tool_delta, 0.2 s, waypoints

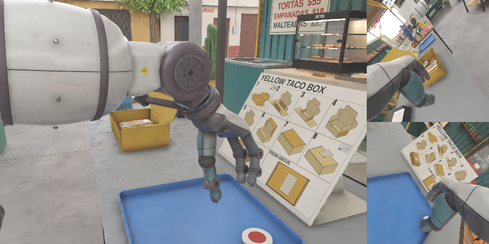R 90 265 488, 15 98 -14, 72 -1 69, 68, tips 22 14 153, 30 102 155, 6 103 154. L -321 209 1269, 24 97 -2, -45 13 89, 49, tips 21 -24 153, 29 -93 155, 6 -94 154. Base. Camera 374, 0 28 96, 100 0 0

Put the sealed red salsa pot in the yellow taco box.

R445492518504499516501t499499500i500500500m500500501 L500500500500500500501t500500500i500500500m500501500 B500500500
